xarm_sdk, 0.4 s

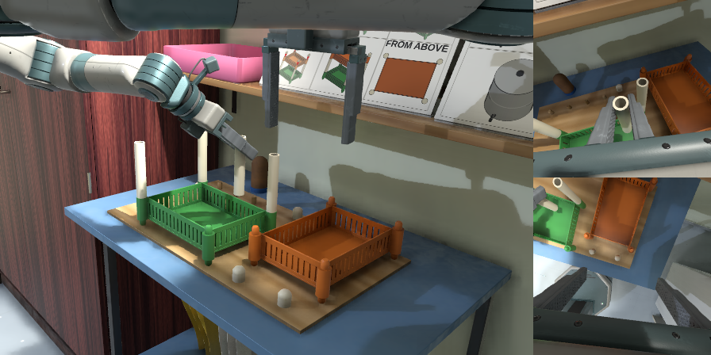R 483 -343 1094, 5 0 -100, -5 -100 0, 128. L 649 -112 971, 72 -27 -64, -36 -93 -1, 22. Base. Camera -186 -693 1275, 80 50 -34, 55 -84 4
right.set_servo_cartesian([482.7, -342.9, 1094.1, -179.9, -2.6, -2.6])
right.set_gripper_position(850)
left.set_servo_cartesian([649.5, -111.8, 971.4, -179.4, -50.1, -21.5])
left.set_gripper_position(147)
base.move(0.0, 0.0, 0.0)

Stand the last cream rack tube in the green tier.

right.set_servo_cartesian([482.9, -342.9, 1094.2, -180.0, -2.7, -2.6])
left.set_servo_cartesian([542.6, -133.3, 965.4, -179.2, -50.0, -28.9])
left.set_gripper_position(0)
